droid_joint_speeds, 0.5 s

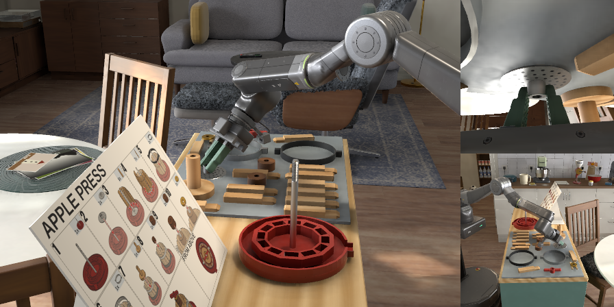R joints 6 77 26 47 69 92, 851 21 28, 27 65 -71, -92 39 0, 22. Torso joints 506. Base. Camera 33 1027 561, 56 -75 -36, -80 -59 -1

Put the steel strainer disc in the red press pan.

[-0.02, -0.18, 0.11, -0.05, 0.18, -0.05, 1.00, 0.000, 0.000, 0.000, 0.000]
